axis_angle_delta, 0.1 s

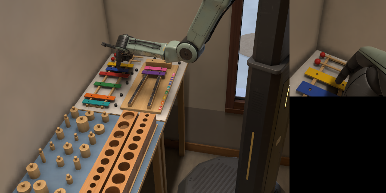R 709 -8 805, 34 6 -94, 36 -93 7, 21, tips 20 28 148, 20 84 150, 8 52 89, -13 48 80. Base. Camera -510 1148 1814, 54 -59 -60, -77 -63 -8

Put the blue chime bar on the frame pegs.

position: 2.0 0.5 -1.0; rotation: 0.94 0.27 -0.19 0.7; gripper: 2.1; thumb: 0.0 0.0 0.0; index: 0.0 0.0 0.0; middle: 0.0 0.0 0.0; ring: 0.0 0.0 0.0
base: 0.0 0.0 0.0
